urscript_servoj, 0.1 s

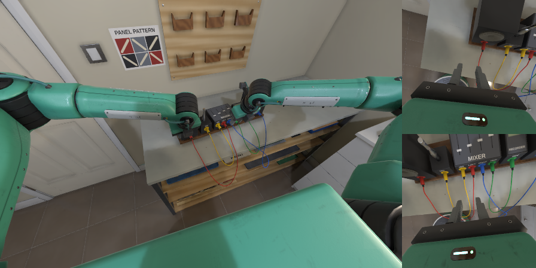R joints 112 67 -118 124 -105 65 53, 543 -317 194, 37 4 -93, 14 -99 1, 33. L joints 100 9 -102 106 -105 83 107, 528 -60 196, 37 5 -93, 13 -99 0, 33. Torso joints 645. Base. Camera 131 -24 634, 64 -18 -75, -28 -96 0
servoj([1.9491, 1.1611, -2.0577, 2.1604, -1.8365, 1.1327, 0.9180]) # right
rq_move(179) # right
servoj([1.7422, 0.1588, -1.7762, 1.8580, -1.8311, 1.4510, 1.8678]) # left
rq_move(179) # left
set_torso([0.645])
set_base([0.000, 0.000, 0.0000])

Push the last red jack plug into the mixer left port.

halt
